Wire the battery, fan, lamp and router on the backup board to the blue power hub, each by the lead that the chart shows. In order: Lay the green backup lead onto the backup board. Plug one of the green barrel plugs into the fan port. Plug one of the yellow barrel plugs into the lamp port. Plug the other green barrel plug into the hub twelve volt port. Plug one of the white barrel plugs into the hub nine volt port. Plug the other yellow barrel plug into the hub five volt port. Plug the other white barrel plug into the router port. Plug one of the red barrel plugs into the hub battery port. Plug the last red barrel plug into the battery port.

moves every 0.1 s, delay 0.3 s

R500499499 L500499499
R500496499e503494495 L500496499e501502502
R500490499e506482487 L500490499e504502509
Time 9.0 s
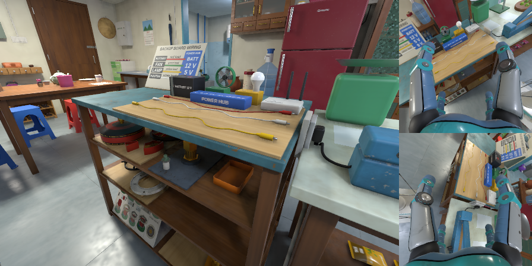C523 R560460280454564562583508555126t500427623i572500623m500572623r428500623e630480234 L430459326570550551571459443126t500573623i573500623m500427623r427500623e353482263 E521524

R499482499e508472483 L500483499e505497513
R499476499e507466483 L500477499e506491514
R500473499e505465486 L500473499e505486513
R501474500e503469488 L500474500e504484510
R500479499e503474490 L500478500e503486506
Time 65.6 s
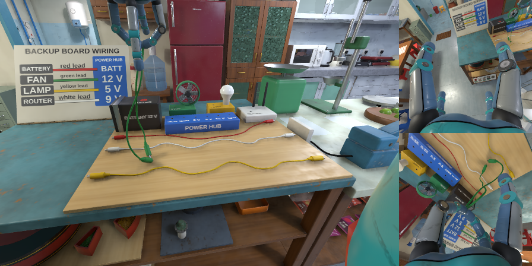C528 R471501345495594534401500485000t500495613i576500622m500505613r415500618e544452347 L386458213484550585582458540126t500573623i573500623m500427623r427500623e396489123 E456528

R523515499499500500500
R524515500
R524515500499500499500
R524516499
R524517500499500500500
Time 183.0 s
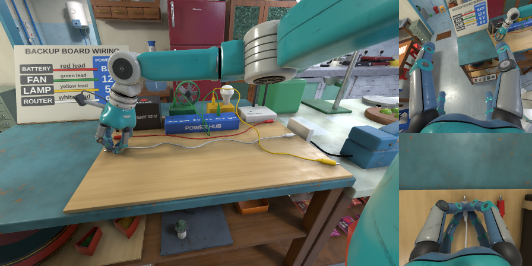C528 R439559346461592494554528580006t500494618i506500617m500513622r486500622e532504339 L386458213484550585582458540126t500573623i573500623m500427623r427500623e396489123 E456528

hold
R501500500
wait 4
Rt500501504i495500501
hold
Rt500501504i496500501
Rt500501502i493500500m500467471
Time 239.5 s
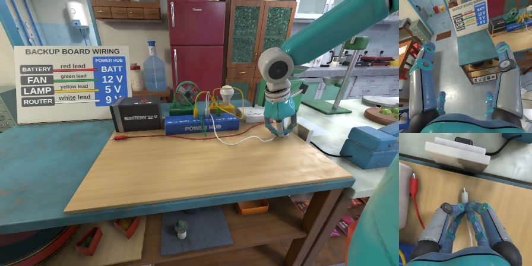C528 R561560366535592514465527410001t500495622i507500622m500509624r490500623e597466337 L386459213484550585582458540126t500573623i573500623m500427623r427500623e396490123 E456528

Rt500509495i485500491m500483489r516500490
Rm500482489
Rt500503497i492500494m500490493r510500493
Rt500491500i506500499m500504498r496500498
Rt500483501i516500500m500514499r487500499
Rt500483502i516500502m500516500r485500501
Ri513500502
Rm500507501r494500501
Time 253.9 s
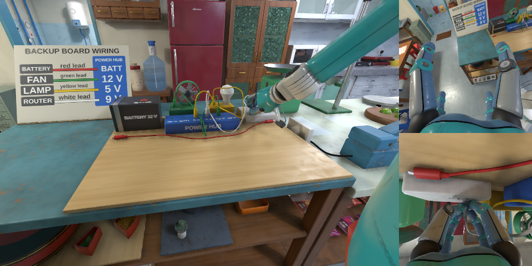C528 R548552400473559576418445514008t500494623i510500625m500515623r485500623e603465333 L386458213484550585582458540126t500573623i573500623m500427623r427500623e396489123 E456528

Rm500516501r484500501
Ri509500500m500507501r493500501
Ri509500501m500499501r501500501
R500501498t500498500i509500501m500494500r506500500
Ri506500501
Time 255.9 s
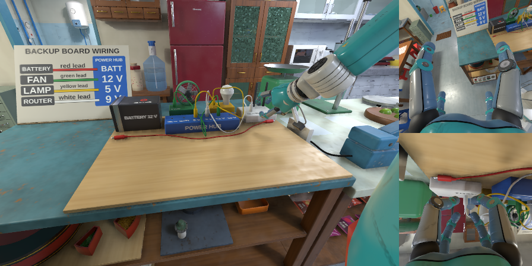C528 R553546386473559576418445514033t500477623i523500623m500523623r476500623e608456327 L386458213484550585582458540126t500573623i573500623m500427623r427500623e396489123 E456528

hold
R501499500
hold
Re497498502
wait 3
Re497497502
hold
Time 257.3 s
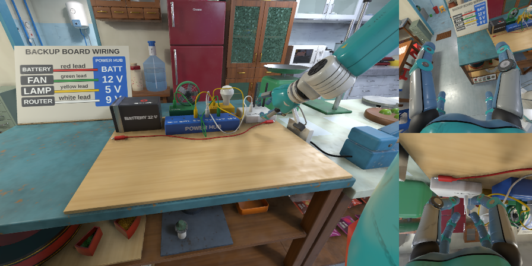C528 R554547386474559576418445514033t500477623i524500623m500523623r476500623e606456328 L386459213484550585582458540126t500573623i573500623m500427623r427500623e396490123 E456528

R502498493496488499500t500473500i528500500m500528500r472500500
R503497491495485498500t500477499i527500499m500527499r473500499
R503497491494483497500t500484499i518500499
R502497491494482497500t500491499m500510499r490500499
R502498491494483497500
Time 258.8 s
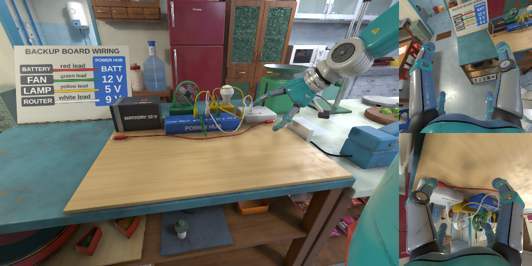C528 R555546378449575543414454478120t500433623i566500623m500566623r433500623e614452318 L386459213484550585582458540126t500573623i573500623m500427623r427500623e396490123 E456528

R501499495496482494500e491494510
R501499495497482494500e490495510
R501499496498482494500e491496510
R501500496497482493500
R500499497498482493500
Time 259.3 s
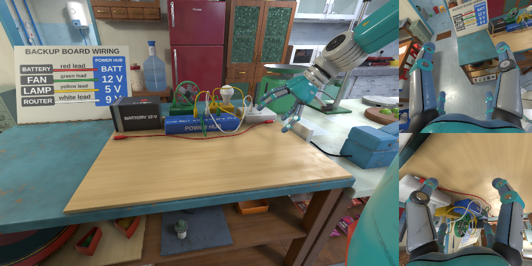C528 R555546374445581520422458454120t500433623i566500623m500566623r433500623e613452319 L386459213484550585582458540126t500573623i573500623m500427623r427500623e396490123 E456528

R500501497498483494500
R500501497499483494500
R500501497499482493500
R500501498500482493500
R499502498500482493500e492504509
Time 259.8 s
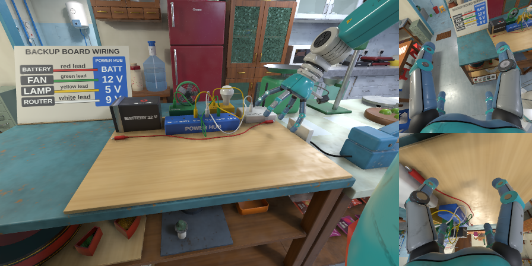C528 R555547371452588499436464432120t500433623i566500623m500566623r433500623e608452324 L386459213484550585582458540126t500573623i573500623m500427623r427500623e396490123 E456528

R499502499501482493500
R501503499501483493500
R499501500501482494500
R499502500502482494500
R499503500503483494500
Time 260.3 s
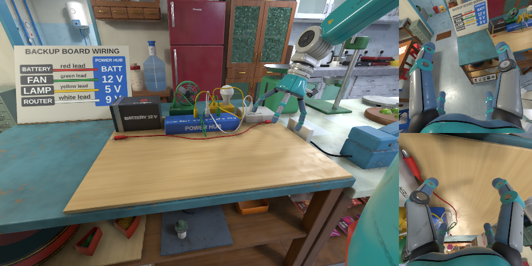C528 R555549370467593485459472413120t500433623i566500623m500566623r433500623e603453329 L386459213484550585582458540126t500573623i573500623m500427623r427500623e396490123 E456528

R499503500503483494500
R499503501503482494500
R499503502503482494500e488500508
R499504502504482494500
R499504502504482495500
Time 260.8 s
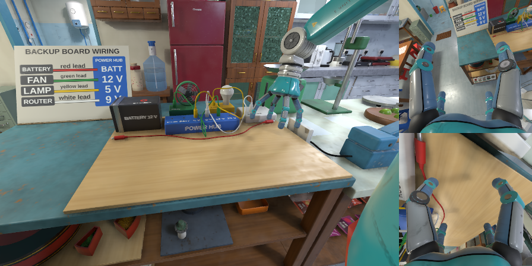C528 R555551370484597481488479403120t500433623i566500623m500566623r433500623e598454334 L386459213484550585582458540126t500573623i573500623m500427623r427500623e396490123 E456528

R499504501504484496500
R499503502504486496500
R499502502504488497500
R500501501503492498500
R500500500501496499500
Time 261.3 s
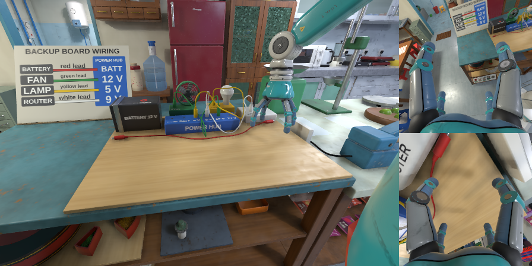C528 R555554371499599486518486403120t500433623i566500623m500566623r433500623e593454337 L386459213484550585582458540126t500573623i573500623m500427623r427500623e396490123 E456528

hold
R500499500500499500500
hold
hold
R499500501
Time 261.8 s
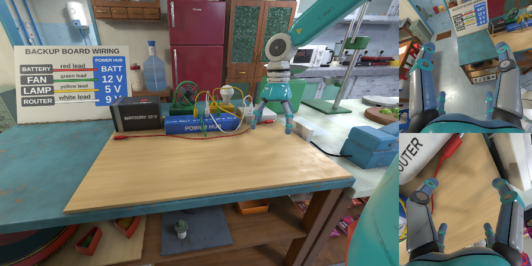C528 R555554372503599489528489405120t500433623i566500623m500566623r433500623e592454338 L386459213484550585582458540126t500573623i573500623m500427623r427500623e396490123 E456528

R498502503
R496504505501501500500
R495506506
R497507505
R498507503
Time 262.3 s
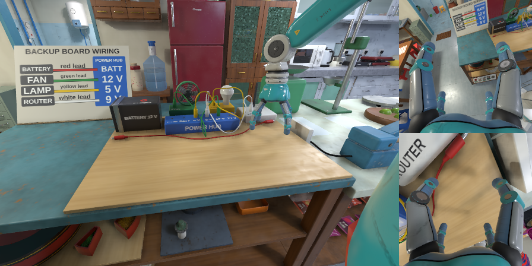C528 R554555373503599489529489405120t500433623i566500623m500566623r433500623e591455338 L386459213484550585582458540126t500573623i573500623m500427623r427500623e396490123 E456528

R499505502
R500504501
R501503500
hold
R500500499
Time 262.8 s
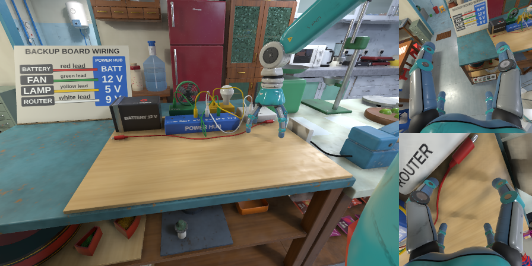C528 R552559375503599490528489405120t500433623i566500623m500566623r433500623e588457341 L386459213484550585582458540126t500573623i573500623m500427623r427500623e396490123 E456528

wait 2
Rt500501501
R501500499
R501500497
R502501495
R503501492
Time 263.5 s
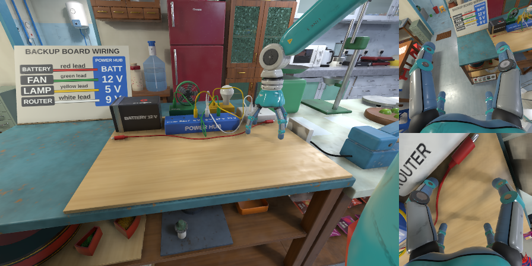C528 R552560375503599490528490404120t500433623i566500623m500566623r433500623e587457341 L386459213484550585582458540126t500573623i573500623m500427623r427500623e396490123 E456528

R504501490t500504501
R504501488
R505501487t500505501
R506500485t500506501
R506500484t500506501
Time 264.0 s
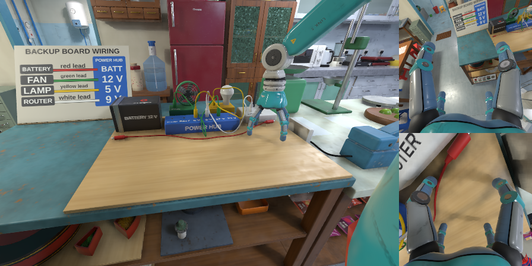C528 R553560373503600491528491404123t500430623i566500623m500566623r433500623e589457340 L386459213484550585582458540126t500573623i573500623m500427623r427500623e396490123 E456528

R506501483
R506501482t500504501
R507501482t500505501
R507501482
R507501483
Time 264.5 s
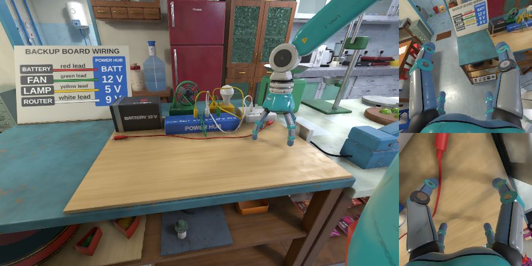C528 R555560365502600491528491404120t500433623i566500623m500566623r433500623e594455337 L386459213484550585582458540126t500573623i573500623m500427623r427500623e396490123 E456528

R506501484
R505501487
R503501491
R503501495499500499500
Rt500504502
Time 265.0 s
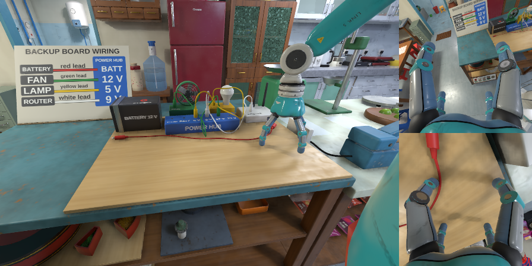C528 R558560357502600491528491404119t500434623i566500623m500566623r433500623e599454334 L386459213484550585582458540126t500573623i573500623m500427623r427500623e396490123 E456528

hold
hold
R501501498
hold
hold
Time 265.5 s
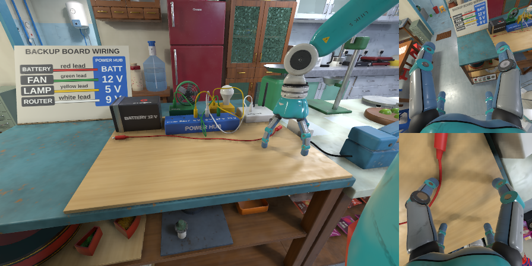C528 R559560355502600492528491404120t500433623i566500623m500566623r433500623e600454333 L386459213484550585582458540126t500573623i573500623m500427623r427500623e396490123 E456528

Rt500505501
hold
hold
R501500499t500510500i492500500m500491500r509500500
R501499499t500513500i488500500m500488500r512500500
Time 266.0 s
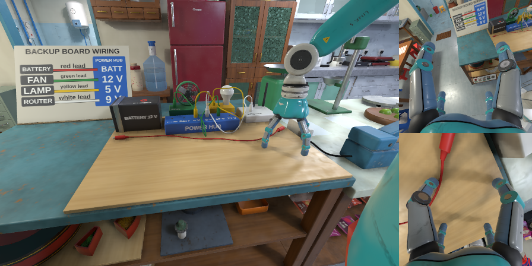C528 R559560355502600492528491404120t500433623i566500623m500566623r433500623e600454333 L386459213484550585582458540126t500573623i573500623m500427623r427500623e396490123 E456528

R501497500i488500500m500488500r512500500
R501493501t500508500i488500500m500488500r512500500
R500488504500501500500i488500500m500488500r512500500
R501486506502502499500t500504500i488500500m500488500r512500500
R502485510504503497500t500505500i488500500m500488500r512500500
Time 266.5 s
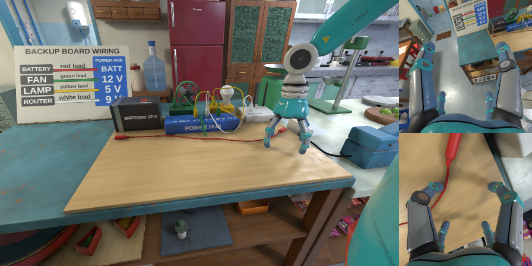C528 R559560355503600491528490404099t500444623i556500623m500556623r443500623e600454333 L386459213484550585582458540126t500573623i573500623m500427623r427500623e396490123 E456528

R503484513506504496500t500507500i488500500m500488500r512500500
R503484515508506496500t500509500i488500500m500488500r512500500
R504485517509507495500t500509500i488500500m500488500r512500500
R505489517509508495500t500511500i488500500m500488500r512500500
R504493517509508495500t500512500i495500500m500495500r507500500
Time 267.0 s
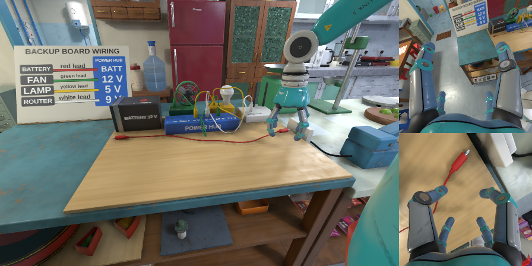C528 R560553359506600496524495403075t500451623i540500623m500540623r460500623e602452330 L386459213484550585582458540126t500573623i573500623m500427623r427500623e396490123 E456528

R503497517510507495500t500512500i494500500m500495500r505500500
R503501516510507494500t500512500m500496500r504500500
R504503515509507494500t500507498i486500496m500486496r513500496
R504504515509507495500t500503500i498500500m500498500r502500500
R503505514508506496500t500508497i489500496m500490496r510500496
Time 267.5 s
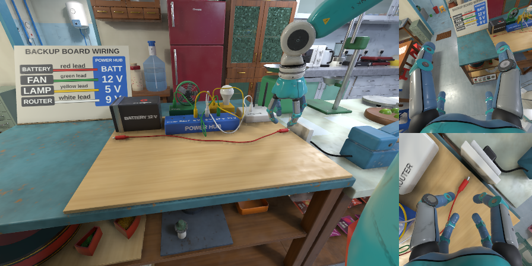C528 R562548369516598512510510401046t500468624i527500623m500527623r473500623e602451330 L386459213484550585582458540126t500573623i573500623m500427623r427500623e396490123 E456528

R502505511507505496500t500516494i482500491m500482491r518500491
R502504508505503497500t500501500i504500501m500504501r496500501
R502503505503502498500
R501502502t500491504
R501501500
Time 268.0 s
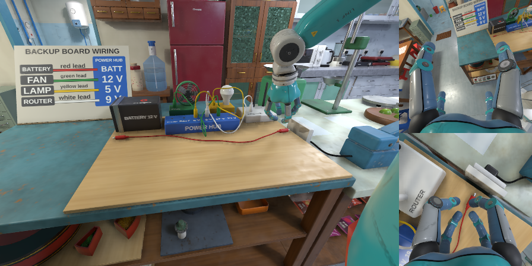C528 R564551377527593524499525403020t500481621i514500620m500515620r485500619e596453335 L386459213484550585582458540126t500573623i573500623m500427623r427500623e396490123 E456528

Rr497500501
hold
hold
R500499499500502500500
R500500499500504500500
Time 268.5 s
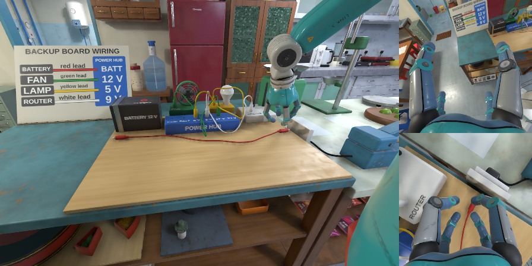C528 R564553379529592526498528404034t500476623i523500623m500523623r477500623e595454336 L386459213484550585582458540126t500573623i573500623m500427623r427500623e396490123 E456528

R501501498500507500500
R502501497500510501500
R503502497500514501500
R504503497500516500500
R504503496500516500500e491500505
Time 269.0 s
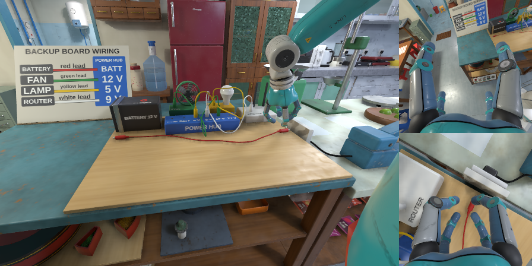C528 R565553378531592523490527404034t500476623i523500623m500523623r476500623e594455337 L386459213484550585582458540126t500573623i573500623m500427623r427500623e396490123 E456528

R503503496500516500500e493500504
R502502497500514500500e494502504
R503503497500511500500
R502503498500507500500
R501503498500504500500
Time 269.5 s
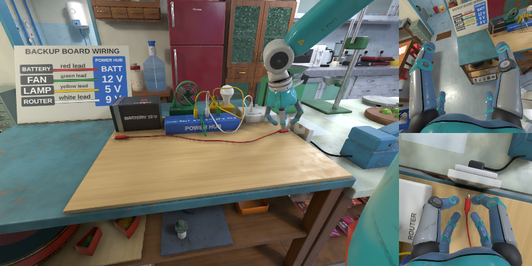C528 R566555376536592513463527411034t500476623i523500623m500523623r476500623e591455339 L386459213484550585582458540126t500573623i573500623m500427623r427500623e396490123 E456528

R501502499500502500500
hold
hold
R500499500
hold
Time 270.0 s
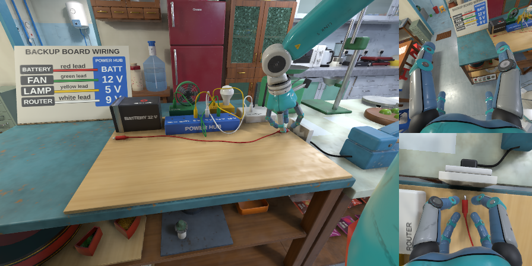C528 R567558375537592510454527415034t500476623i523500623m500523623r476500623e589457340 L386459213484550585582458540126t500573623i573500623m500427623r427500623e396490123 E456528

hold
R500500500
R500501500
R500502500500499500500
R500504500
R501505500
R501504500
R500503500
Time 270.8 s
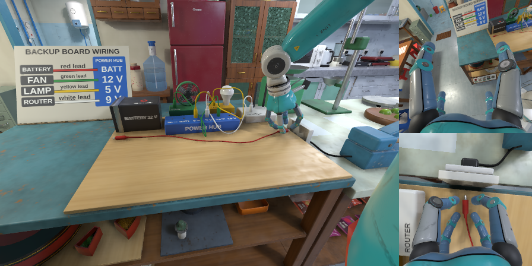C528 R567559375537592510455527415034t500476623i523500623m500523623r476500623e589457340 L386459213484550585582458540126t500573623i573500623m500427623r427500623e396490123 E456528

R500502500
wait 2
Rt500509500i492500500m500494501r506500501
Rt500512500i489500500m500490501r510500501
Rt500513500i488500500m500490501r510500501
R502501500t500504499i495500499m500496499r504500499
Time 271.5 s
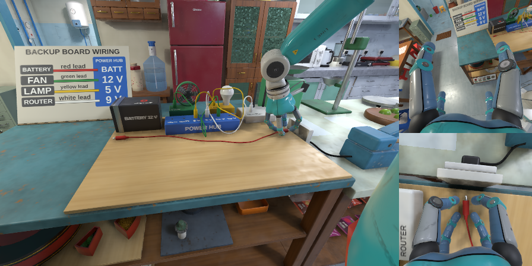C528 R567561376537592510455527415033t500476623i523500623m500522622r478500622e588458341 L386459213484550585582458540126t500573623i573500623m500427623r427500623e396490123 E456528

Rt500509494i485500491m500485491r515500491
Rt500517486i474500479m500473479r528500479
Rt500522482i468500471m500466470r535500470
Ri468500471r535500470
Rt500515489i476500480m500468473
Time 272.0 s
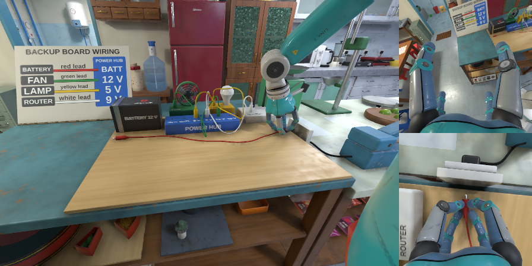C528 R567561376537593510455527415013t500489622i512500622m500515623r485500623e588458341 L386459213484550585582458540126t500573623i573500623m500427623r427500623e396490123 E456528

Rr533500472
Rt500514489i476500480m500467472r533500471
hold
Rt500505500i494500501
Rt500501505i495500501
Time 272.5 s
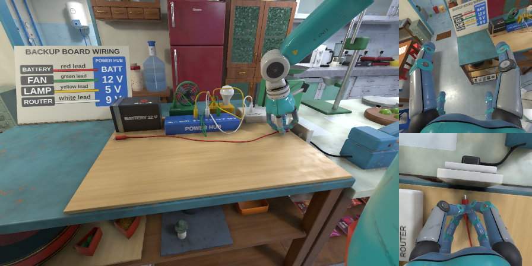C528 R567561376537592510455527415004t500496616i505500616m500513621r487500621e588458341 L386459213484550585582458540126t500573623i573500623m500427623r427500623e396490123 E456528

Rt500500505
R501503499t500500504i492500499m500467471
Rt500503502i492500499
Rt500505501i492500499
hold
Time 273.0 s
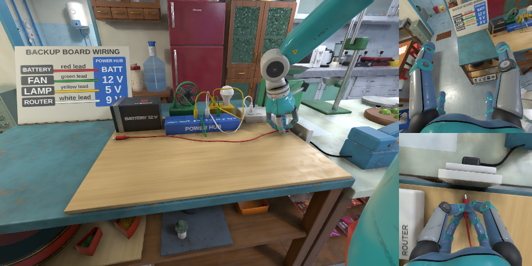C528 R567560376537592511455528415006t500494621i507500620m500513621r487500621e588458341 L386459213484550585582458540126t500573623i573500623m500427623r427500623e396490124 E456528

hold
hold
hold
R501505499
R501504499
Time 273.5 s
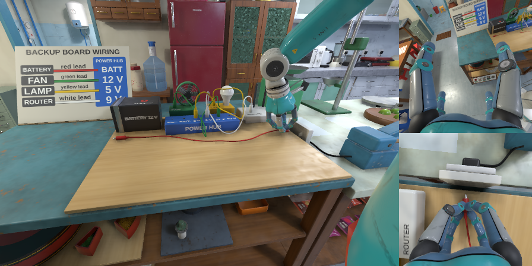C528 R567560376538592511455528415007t500493625i507500622m500513622r487500622e588458341 L386459213484550585582458540126t500573623i573500623m500427623r427500623e396490124 E456528

R500500498499500502500
R499495498
R497489495498502504500t500502496i498500500
R493483493498503507500t500500496
R489480490497505510500t500497496
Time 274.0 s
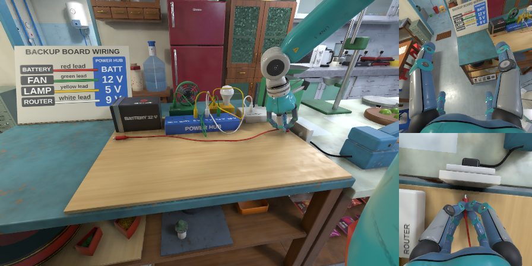C528 R567559376537592510455528415007t500493625i507500622m500513622r487500621e588458341 L386459213484550585582458540126t500573623i573500623m500427623r427500623e396490123 E456528

R487480488495507512500t500502496i497500499
R484481487495509514500t500503499i495500498
R483483486495509515500i494500497
R483484487495509515500
R482485488494509515500
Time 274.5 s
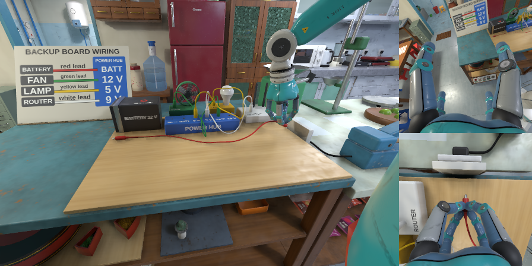C528 R561550371522598502444514418008t500491621i507500623m500513622r487500621e595454336 L386459213484550585582458540126t500573623i573500623m500427623r427500623e396490123 E456528

R482486489494509516500
R482486490495509515500
R482487491495509515500
R482488492494509515500
R483489494494509515500
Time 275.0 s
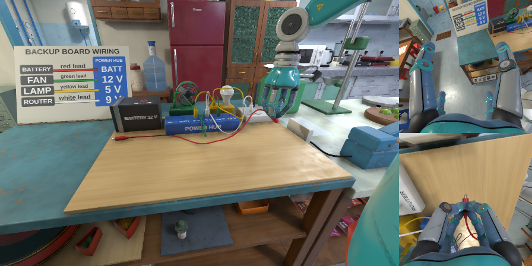C528 R551542364493599490430488429007t500492623i507500623m500513621r487500621e602451330 L386459213484550585582458540126t500573623i573500623m500427623r427500623e396490123 E456528

R482490495495508515500
R481490495495509515500
R481491496495509515500
R481492497495509515500
R481493498495509516500
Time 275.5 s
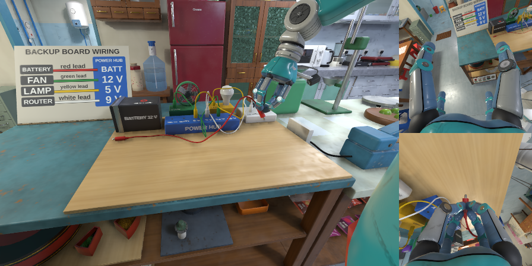C528 R540536360464592484427461444007t500492623i507500623m500513621r487500621e606450327 L386459213484550585582458540126t500573623i573500623m500427623r427500623e396490123 E456528

R481494499495508516500
R481495500495508515500
R480495501495509515500
R480495502495509515500
R480496503496510513500
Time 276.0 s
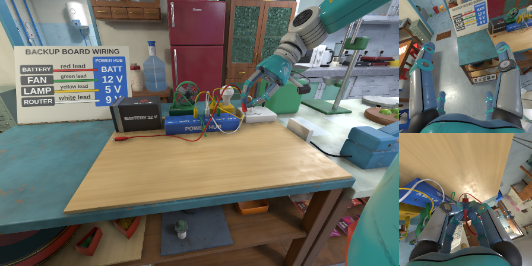C528 R529533359437576484434436461007t500492623i507500623m500513621r487500621e606451326 L386459213484550585582458540126t500573623i573500623m500427623r427500623e396490123 E456528

R480497504498512510500
R481498504500514506500
R482498504502515503500
R483498504504516499500
R484498504505517496500
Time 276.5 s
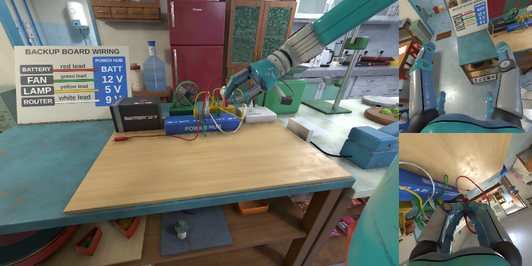C528 R517531361419559494444420478007t500492623i507500623m500513621r487500621e604452329 L386459213484550585582458540126t500573623i573500623m500427623r427500623e396490123 E456528

R484498504505516495500
R486499504504515495500t500503500i498500499
R487499505505516495500
R486499506505517494500e489511511
R485499506505517494500
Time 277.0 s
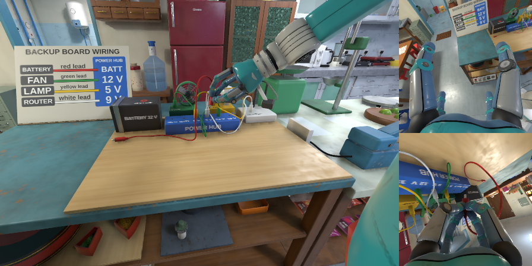C528 R508531364425562522435425490007t500492623i507500623m500513621r487500621e602453330 L386459213484550585582458540126t500573623i573500623m500427623r427500623e396490123 E456528

R485501506505517494500
R484501508506517494500t500505496
R484501508506517494500
R484502508506517494500
R484502509505517494500
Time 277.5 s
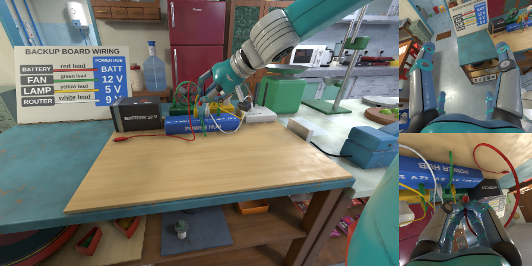C528 R501532368443566549427432506006t500491625i509500624m500510620r490500620e595458337 L386459213484550585582458540126t500573623i573500623m500427623r427500623e396490123 E456528

R484502510505517494500e457515515
R484503510506517494500e456514514
R484504510506517494500e454514510
R484503510505517495500
R486505509505515495500
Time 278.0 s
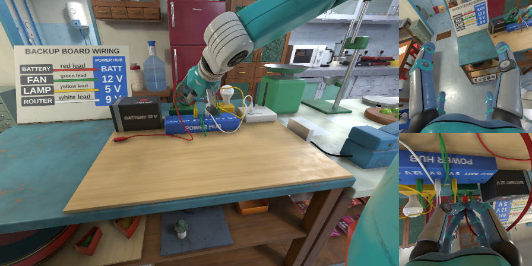C528 R492533373470565570424440523006t500491623i509500624m500510620r490500620e576466346 L386458213484550585582458540126t500573623i573500623m500427623r427500623e396489123 E456528

R488506508504513495500
R492509506503510497500
R495511504502506498500
R498513501
R500511500
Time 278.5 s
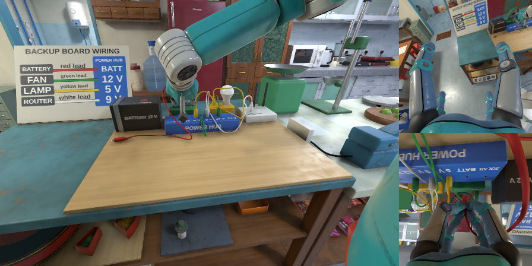C528 R485537379497560580427444539006t500491623i509500624m500510620r490500620e554474350 L386459213484550585582458540126t500573623i573500623m500427623r427500623e396490123 E456528

R501508500
R500505500
R500502499
hold
hold
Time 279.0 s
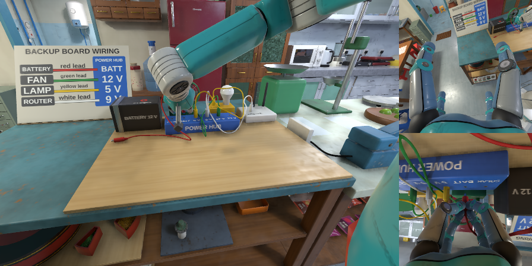C528 R484543379501559581427445541006t500491623i509500624m500510620r490500620e549479349 L386459213484550585582458540126t500573623i573500623m500427623r427500623e396490123 E456528

hold
hold
hold
hold
R501498501497501501500
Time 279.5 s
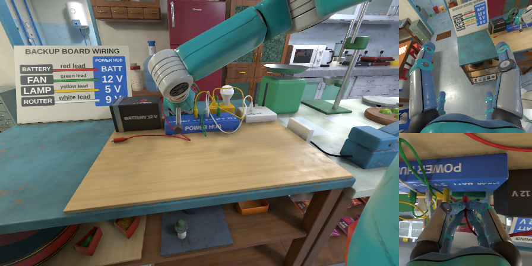C528 R484543379500559581427445541006t500491623i509500624m500510620r490500620e548480349 L386459213484550585582458540126t500573623i573500623m500427623r427500623e396490123 E456528

R501496501493501501500
R501494501488500502500
R501494502484500503500
R502495502484500503500
R501497502488500502500
